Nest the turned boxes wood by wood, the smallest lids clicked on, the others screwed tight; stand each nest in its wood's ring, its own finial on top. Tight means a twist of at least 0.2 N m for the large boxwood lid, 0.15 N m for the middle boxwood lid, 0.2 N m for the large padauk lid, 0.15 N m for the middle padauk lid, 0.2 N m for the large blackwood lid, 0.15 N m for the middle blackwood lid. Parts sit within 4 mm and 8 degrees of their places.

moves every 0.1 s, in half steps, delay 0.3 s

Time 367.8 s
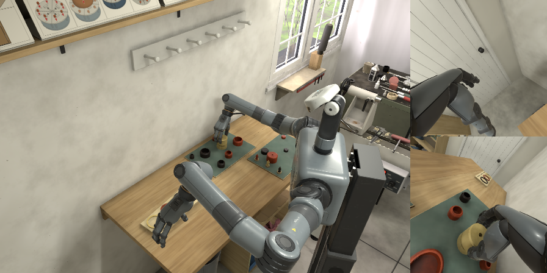C537 R533804654500600502438501421051t517513623i527580624m506580624r486543557e601748608 L476735435501600500575499566096t517513622i529394623m506393625r482393621e548690380

R500510497499598498500
R503510497500616500500
R503510497500616500500e591562447
R502510496500616500500e564560440
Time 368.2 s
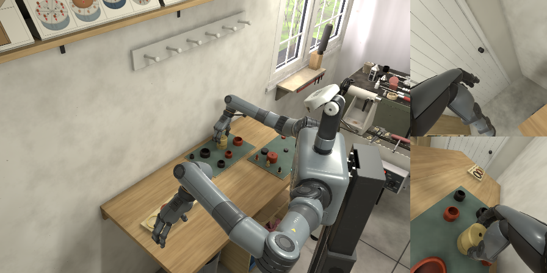C537 R532804653501600502421502439051t517513624i527580624m506580624r486543557e606750607 L476735435501600500575499566096t517513622i529394623m506393625r482393621e548690380

R500510497500618500500e534560434
R499510496500618500500e500560430
R499510496500616500500e467558431
R499510496500616500500
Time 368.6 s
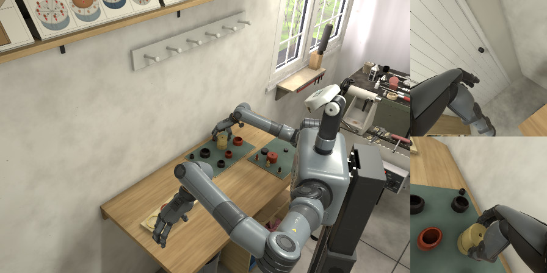C537 R532804653501600501405501532051t516513623i527580624m506580624r486543557e626766594 L476735435501600500575499566096t517513622i529394623m506393625r482393621e548690380

R497510497500618500500
R497510497500618500500
R497508497500608497500
R497500497500568497500
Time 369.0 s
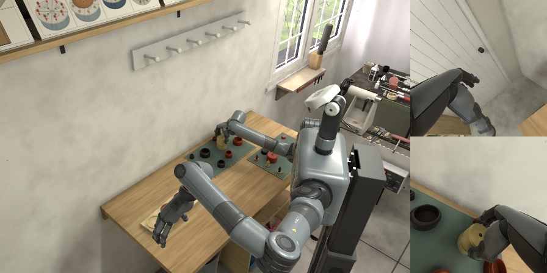C537 R532804653500600501454499589051t516513623i527580624m506580624r486543557e619775583 L476735435501600500575499566096t517513622i529394623m506393625r482393621e548690380

R496494495499516498500
R500492500500456500500e543500511
R504494502500408500500e589498523
R507496499500388500500
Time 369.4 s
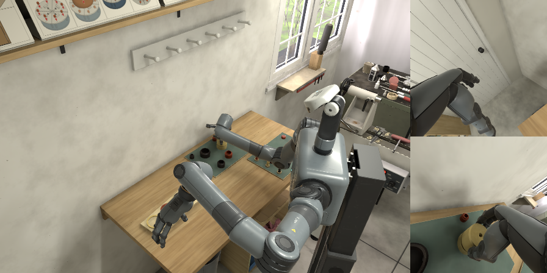C537 R532804652500600501515498599051t516513623i527580624m506580624r486543557e601777577 L476735435501600500575499566096t517513622i529394623m506393625r482393621e548690380

R507496499500384500500
R504496502500382500500
R501498502498382501500t503539489i499480497
R501496502500384503500
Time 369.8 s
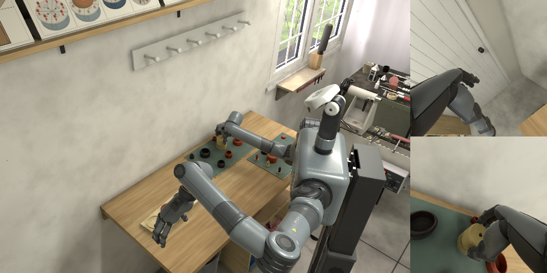C537 R532804652501600501449500586051t517513624i527580624m506580624r486543557e615776581 L477735435501600500575499566096t517513622i529394623m506393625r482393621e548690380

R503496503500384503500
R501496504498384501500e455442562
R500496503497384500500
R497496503497384500500
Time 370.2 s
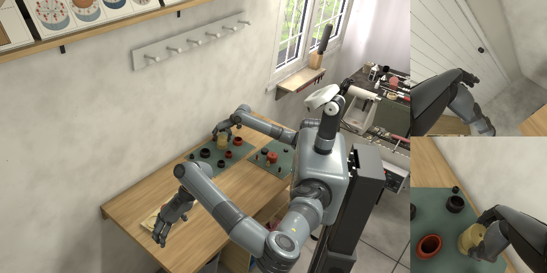C537 R532804652502600502401502515051t516513623i527580624m506581624r486543557e627766594 L476735436501600500575499566096t517513622i529394623m506393625r482393621e548690380

R498496504498392501500
R501502502498432501500
R502508499498484501500
R503510497499546498500
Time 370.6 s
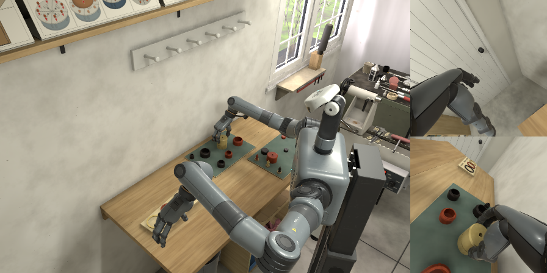C537 R533804653501600502424502435051t516513623i527580624m506581624r486543557e612753606 L476735435501600500575499566096t517513622i529394623m506393625r482393621e548690380

R505510496500594497500
R505510496500614500500e612564457
R505510496500618500500t507538490e594562447
R500510497500618500500e567556443
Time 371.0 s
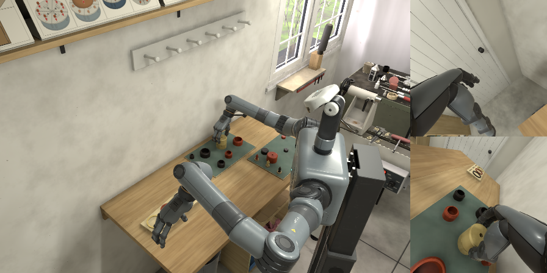C537 R532804653501600502415502447051t514513623i527580624m506581624r486543557e613753606 L476735435501600500575499566096t517513622i529394623m506393625r482393621e548690380

R499510496500618500500e535558438
R499510496498616501500e498562432
R499510496498616501500
R497510497500618500500
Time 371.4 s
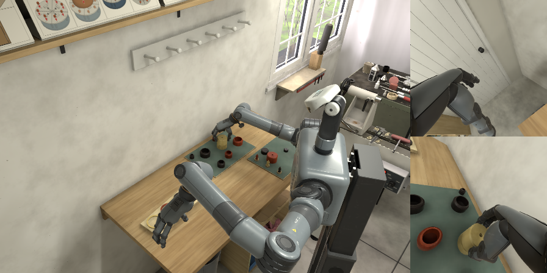C537 R532804653501600502402501521051t515513623i527580624m506581624r486543557e626762598 L476735435501600500575499566096t517513622i529394623m506393625r482393621e548690380

R497510497502618499500
R497510497499618498500
R495508497499610498500
R495500497502568499500
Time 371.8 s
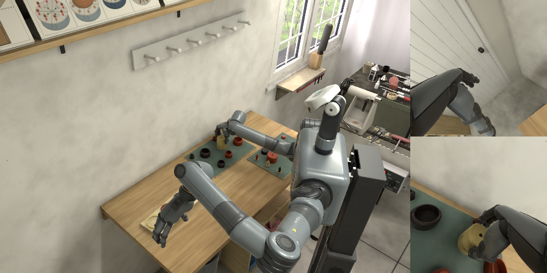C537 R532804653500600502464499593051t516513623i527580625m506581624r486543557e615776581 L476735435501600500575499566096t517513622i529394623m506393625r482393621e548690380

R497494497502516499500 L500500500
R503492500499458498500e544500513 L501500502
R506494501497408500500e587498524
R507496499498388501500
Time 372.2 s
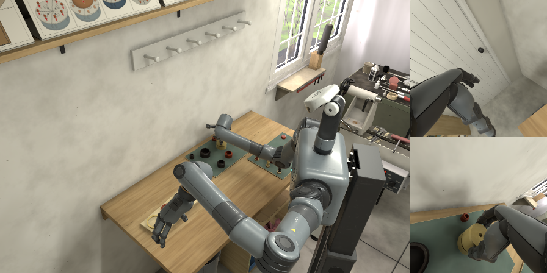C537 R531804652501600502514498599051t516513623i527580625m506581624r486543557e602777578 L476735435501600500575499566096t517513622i529394623m506393625r482393621e548690380

R506496501501384502500
R501496502501384502500
R500496503500384503500
R500496503497384503500
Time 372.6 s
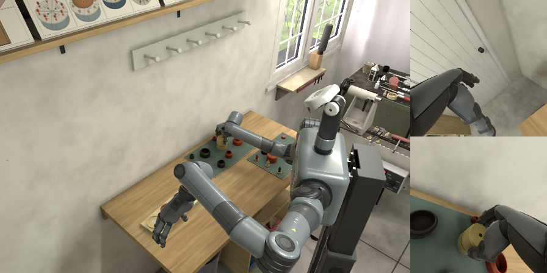C537 R532804652502600501449500586051t517513623i527580625m506581624r486543557e616776582 L477735435501600500575499566096t517513622i529394623m506393625r482393621e548690380

R503494503498384501500
R503494503498384501500
R501496504498384501500e422446550
R498496504498384501500 L499500498
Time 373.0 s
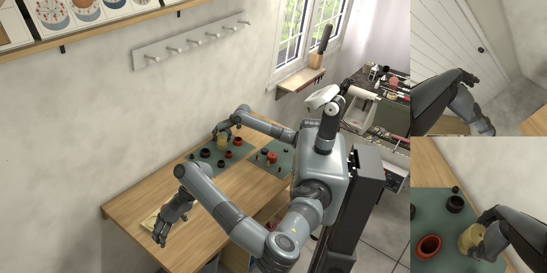C537 R532804652502600502400502504051t517513623i527580625m506581624r486543557e626761599 L476735436501600500575499566096t517513622i529394623m506393625r482393621e548690380

R497494503497392500500
R500492500497434500500
R500492500498478501500
R503496500500496500500
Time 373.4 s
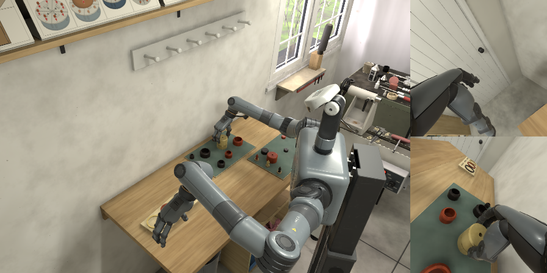C537 R533804653501600503425502434051t517513623i527580625m506581624r486543557e612752607 L476735436501600500575499566096t517513622i529394623m506393625r482393621e548690380

hold
hold
hold
R499510498
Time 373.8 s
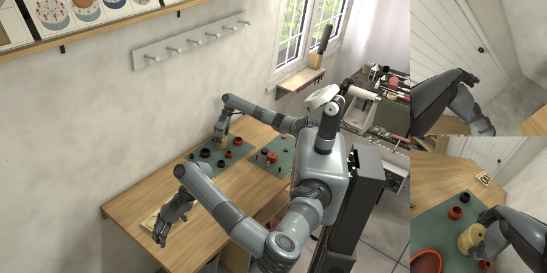C537 R533803654500600502439501421051t517513623i527580625m506581624r486543557e602747609 L476735435501600500575499566096t517513622i529394623m506393625r482393621e548690380

R499518498500510500500
R500514497500550500500
R502512496500592500500
R502512496500612500500
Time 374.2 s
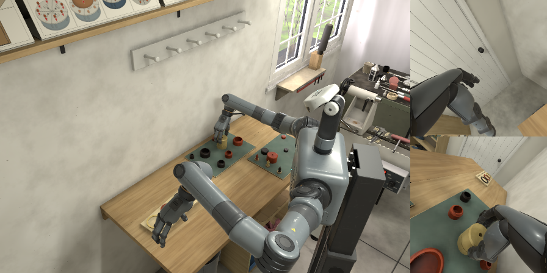C537 R533804654500600502438502422051t517513623i527580625m506580624r486543557e601747608 L476735436501600500575499566096t517513622i529394623m506393625r482393621e548690380

R499512496500616500500e594556451 L498500501
R499512496498616501500e565556444
R501512494498614501500e536558440
R499512496500614500500e501562435 L497500503
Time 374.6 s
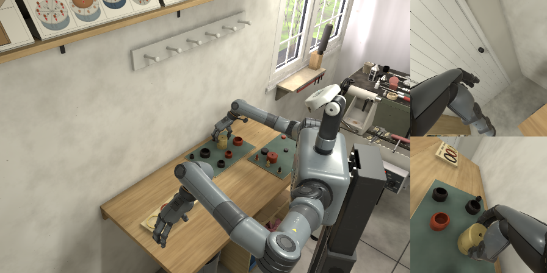C537 R532805653501600502403502478051t516513623i527580625m506580624r486543557e619756604 L477735435501600500575499566096t517513622i529394623m506393625r482393621e548690380

R499512496500616500500
R497512497500616500500
R496512498499616498500
R495512497499618498500
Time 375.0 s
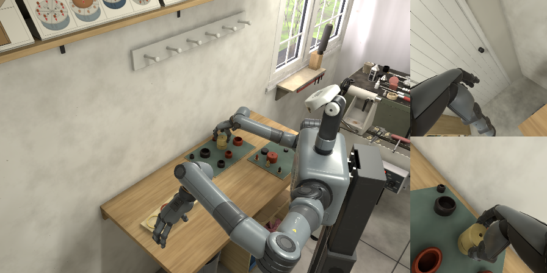C537 R532805653500600501420500560051t516513623i527580625m506580624r486543557e627768592 L477735435501600500575499566096t517513622i529394623m506393625r482393621e548690380

R495510497500612497500
R496502495500572497500
R497494497499522498500
R500494500499462498500e539500512 L501500502
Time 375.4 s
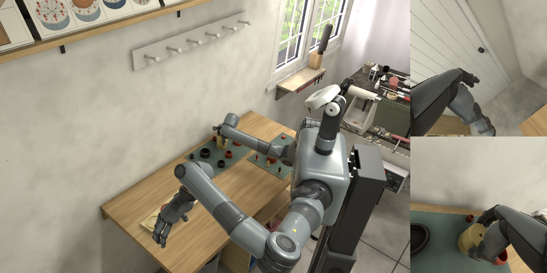C537 R532805653500600501495499600051t516513623i527580625m506581624r486543557e611776581 L477735435501600500575499566096t517513622i529394623m506393625r482393621e548690380

R504496502500412500500
R507496499500388500500
R506496498500382500500
R503496500500382503500
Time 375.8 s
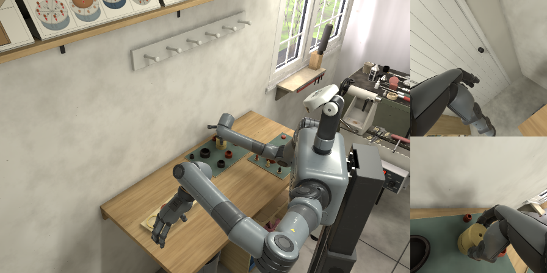C537 R531804652501600501483499599051t517513623i527580625m506580624r486543557e611776581 L476735435501600500575499566096t517513622i529394623m506393625r482393621e548690380

R498498501500384503500
R500496503498384501500
R503496503498384501500
R503496503498384501500
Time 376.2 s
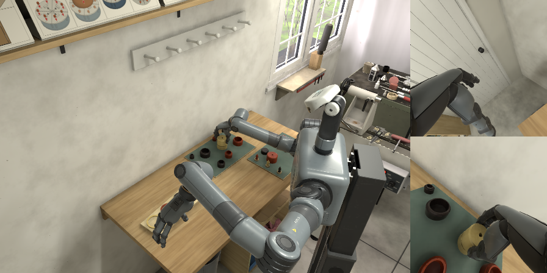C537 R532805652502600502413501549051t517513623i527580625m506580624r486543557e627768591 L476735435501600500575499566096t517513622i529394623m506393625r482393621e548690380

R500496503498384501500
R498498504498384501500
R497498503498388501500
R498502501498428501500
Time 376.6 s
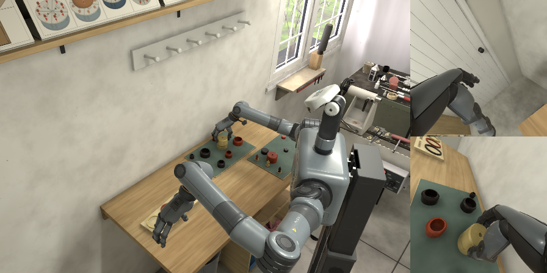C537 R533804653502600502403502475051t517513623i527580625m506580624r486543557e624758602 L477735435501600500575499566096t517513622i529394623m506393625r482393621e548690380

R502510499497480500500
R505512496499540498500
R505512496500590497500e599552476
R505512496499612498500e613560462
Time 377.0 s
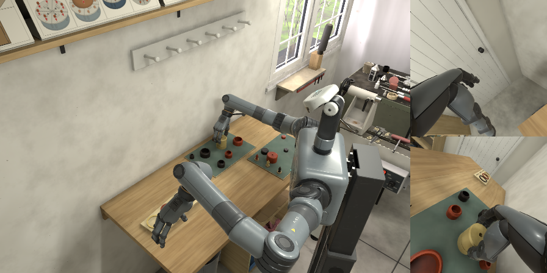C537 R532805654500600502437501422051t517513623i527580625m506580624r486543557e603747609 L476735435501600500575499566096t517513622i529394623m506393625r482393621e548690380

R503512497500616500500e601554453
R500512497500616500500e576550448
R502512496500614500500e543554442
R501512494500614500500e508560437
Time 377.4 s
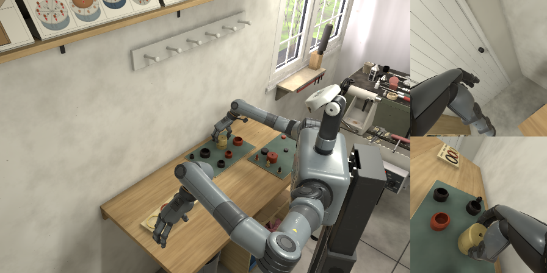C537 R532805653501600502403501476051t516513623i527580625m506581624r486543557e618755605 L477735435501600500575499566096t517513622i529394623m506393625r482393621e548690380

R499512496500616500500e473562435
R499510496500616500500
R497510497499618498500
R497510497499618498500
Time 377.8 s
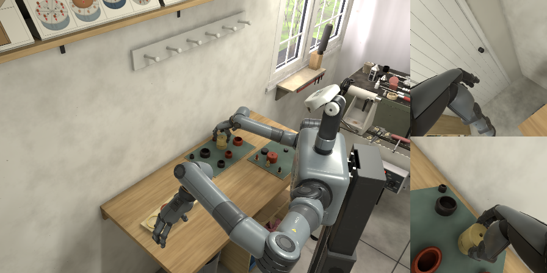C537 R532805653500600501425499566051t516513623i527580625m506581624r486543557e626770590 L477735435501600500575499566096t517513622i529394623m506393625r482393621e548690380

R497510497500614500500
R497502497502578499500
R496494495500528497500 L500500500
R499494498499468498500e533498512
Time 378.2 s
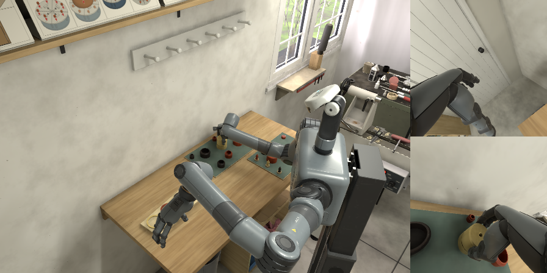C537 R532805653500600501492499600051t516513623i527580625m506581624r486543557e612776582 L476735435501600500575499566096t517513622i529394623m506393625r482393621e548690380

R504494502500416500500 L501498502
R508496501500390500500
R506496501498384501500
R503496500498384501500
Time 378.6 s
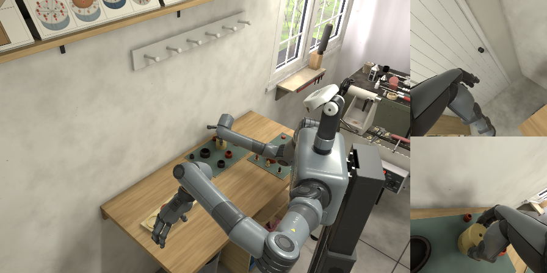C537 R531805652502600501485499599051t517513623i527580625m506580624r486543557e611776582 L476735435501600500575499566096t517513622i529394623m506393625r482393621e548690380

R501496502500384503500
R500496503500384503500
R503496503498388501500
R503496503498388501500
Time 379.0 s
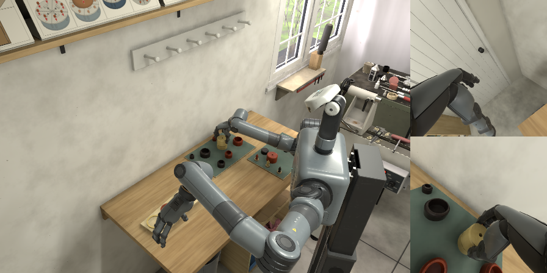C537 R532805652502600501420501560051t517513623i527580625m506580624r486543557e624771589 L476735435501600500575499566096t517513622i529394623m506393625r482393621e548690380

R500496503497386503500e428452548
R498496504497384503500
R497496503498386501500
R498494501498420501500
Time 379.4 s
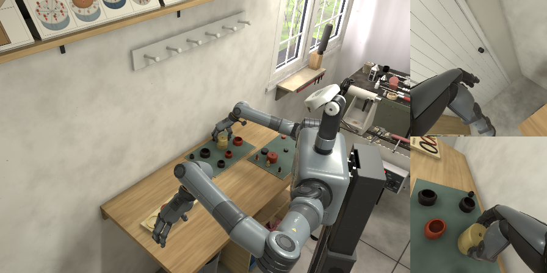C537 R533805653502600503402502479051t517513623i527580625m506580624r486543557e625757602 L476735435501600500575499566096t517513622i529394623m506393625r482393621e548690380

R500494500499466498500 L502500499
hold
R503496500500500500500
hold
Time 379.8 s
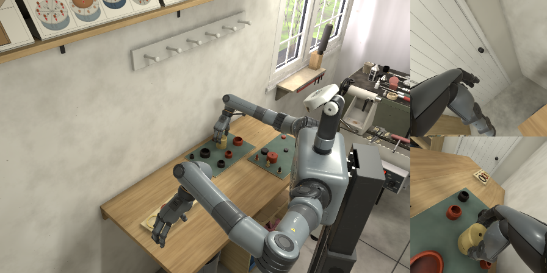C537 R532804654500600501437501422051t517513623i527580625m506580624r486543557e604747609 L476735436501600500575499566096t517513622i529394623m506393625r482393621e548690380

hold
R497508500
R499514498500508500500
R500512497500548500500
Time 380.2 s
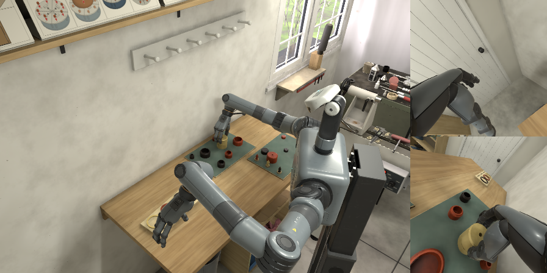C537 R533804654500600501438501421051t517513623i527580625m506580624r486543557e602746609 L476735436501600500575499566096t517513622i529394623m506393625r482393621e548690380

R502510496500592500500
R502510496500610500500
R502512496498612501500 L498500501
R499510496498610501500e572548452
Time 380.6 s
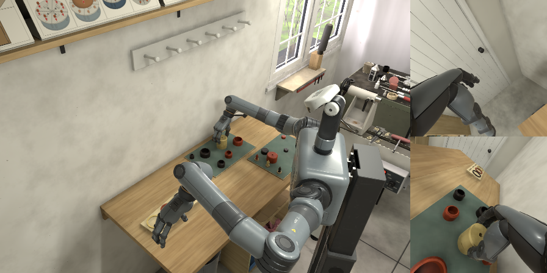C537 R532805654501600502421502439051t517513623i527580625m506580624r486543557e607749608 L476735435501600500575499566096t517513622i529394623m506393625r482393621e548690380

R499510496500608500500e540554444
R499510496500610500500e509560438 L497500503
R497510497500614500500e477564437
R497510497500616500500
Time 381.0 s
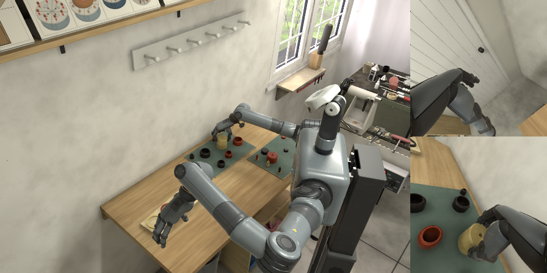C537 R532805653501600501402501517051t516513623i527580625m506580624r486543557e628759601 L477735435501600500575499566096t517513622i529394623m506393625r482393621e548690380

R497510497500616500500
R496510498499618498500
R496510498499616498500
R496502498500582497500
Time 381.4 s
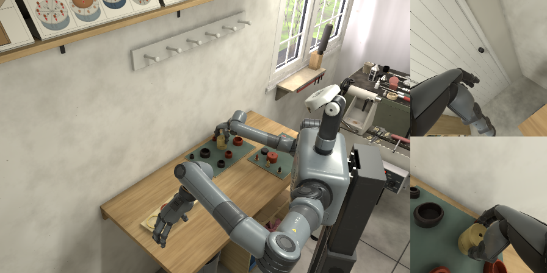C537 R532805653500600501449499586051t516513623i527580625m506580624r486543557e624772588 L476735435501600500575499566096t517513622i529394623m506393625r482393621e548690380

R497494497
R502492499499474498500
R503494500500420500500e580496520
R507496499501390502500
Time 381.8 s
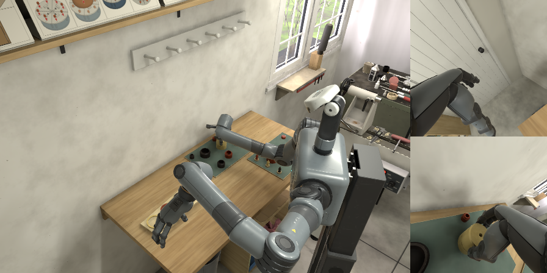C537 R531805653500600501515499599051t517513623i527580625m506580624r486543557e604776581 L476735435501600500575499566096t517513622i529394623m506393625r482393621e548690380

R507496499500384500500
R504496502500384500500
R498498501500382503500
R500496503500384503500
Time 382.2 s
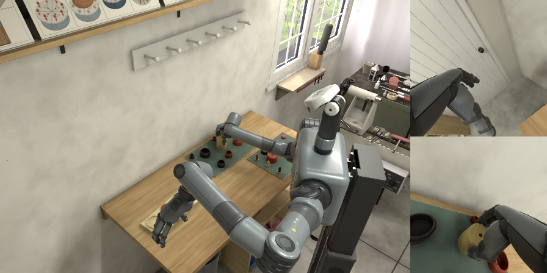C537 R532805652501600501446500584051t517513623i527580625m506580624r486543557e621773586 L477735435501600500575499566096t517513622i529394623m506393625r482393621e548690380

R503496503500388503500
R503496503498390501500
R501496504498390501500e433454547
R498496504498388501500
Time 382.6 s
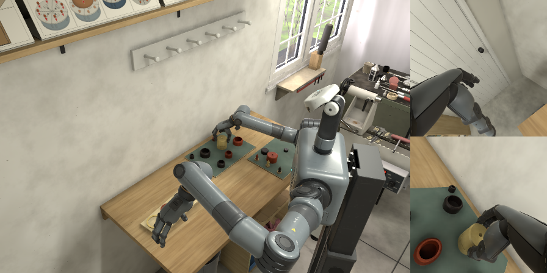C537 R532805652502600502403501523051t517513623i527580625m506580624r486543557e629763596 L476735436501600500575499566096t517513622i529394623m506393625r482393621e548690380

R497496503498384501500
R498498501498410501500
R500506500500458500500
R502510499500516500500t503539489m500482495
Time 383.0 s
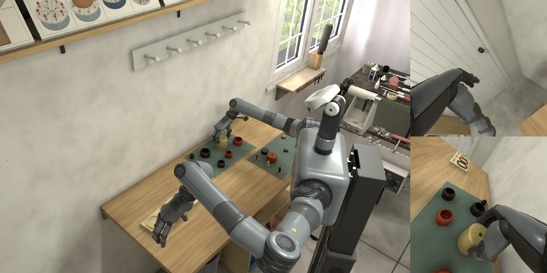C537 R532805653500600502425501434051t517513623i527580625m506580624r486543557e609749608 L476735435501600500575499566096t517513622i529394623m506393625r482393621e548690380

R504510499500572500500
R504510499499604498500
R503510497499612498500
R502510499500612500500e588544456
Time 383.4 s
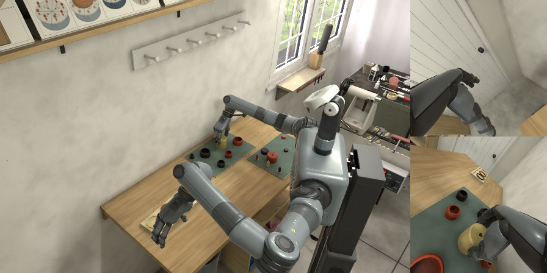C537 R532805653500600502427501432051t516513623i527580625m506580624r486543557e605748609 L476735435501600500575499566096t517513622i529394623m506393625r482393621e548690380

R502510499500610500500e558548450
R502510496500608500500e527554444
R500510497500612500500e495562440
R500510497500616500500t507538490i499480497e462564438
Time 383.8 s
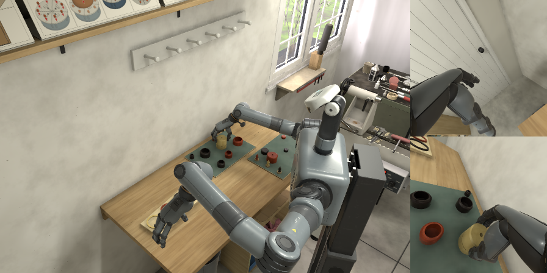C537 R531805653501600502402500517051t514514623i527580625m506581624r486543557e629759600 L476735435501600500575499566096t517513622i529394623m506393625r482393621e548690380

R499510498500618500500
R499510498499618498500
R499510498499618498500
R499506498499602498500
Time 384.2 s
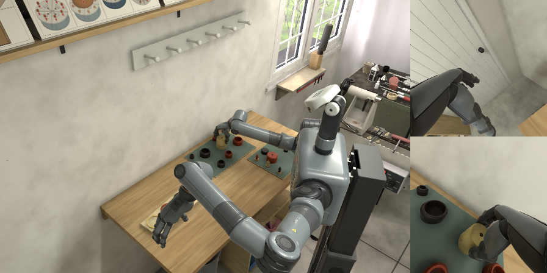C537 R531805653500600502449498586051t515514623i527580625m506581624r486543557e622772587 L476735435501600500575499566096t517513622i529394623m506393625r482393621e548690380

R500498497499558498500
R500492497499504498500e497496505
R503492500500444500500e558496517
R506494501500402500500e593492525
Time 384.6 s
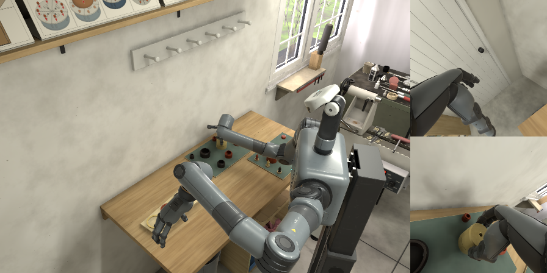C537 R531805653500600501515499599051t516514623i527581625m506581624r486543557e604775581 L476735435501600500575499566096t517513622i529394623m506393625r482393621e548690380

R507496499500386500500
R503496500501384502500
R500496500500384503500
R498496501498384501500
